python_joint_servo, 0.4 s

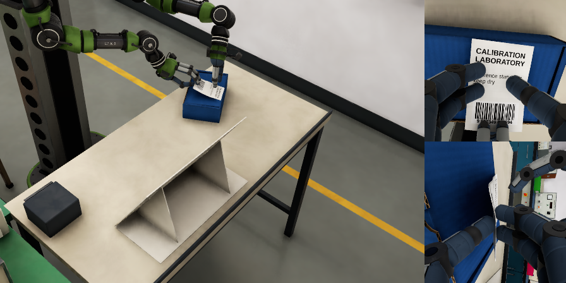R joints -48 2 78 -17 -55 36, 509 124 909, 88 31 -36, 34 12 93, 0, tips 0 -8 145, 12 8 147, -12 6 147. L joints 1 14 77 41 -79 105, 580 153 923, 1 -4 -100, 33 -94 4, 20, tips 0 19 145, 12 -18 147, -12 -18 147. Torso joints 784. Base. Camera 1201 -1172 2012, -30 65 -69, 88 47 5
right.servo_j([-0.843, 0.034, 1.361, -0.293, -0.963, 0.626])
right.gripper.move(0.000)
right.move_thumb(0.000, -0.008, 0.145)
right.move_index(0.012, 0.008, 0.147)
right.move_middle(-0.012, 0.006, 0.147)
left.servo_j([0.016, 0.251, 1.348, 0.711, -1.384, 1.829])
left.gripper.move(0.020)
left.move_thumb(0.000, 0.019, 0.145)
left.move_index(0.012, -0.018, 0.147)
left.move_middle(-0.012, -0.018, 0.147)
torso.move(0.784)
base.move(0.000, 0.000, 0.000)

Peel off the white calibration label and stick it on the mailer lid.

right.servo_j([-0.838, 0.035, 1.367, -0.276, -0.981, 0.604])
right.move_thumb(0.000, -0.007, 0.145)
right.move_index(0.012, 0.007, 0.146)
right.move_middle(-0.012, 0.004, 0.146)
left.servo_j([0.013, 0.250, 1.339, 0.716, -1.369, 1.821])
left.move_thumb(0.000, 0.020, 0.145)
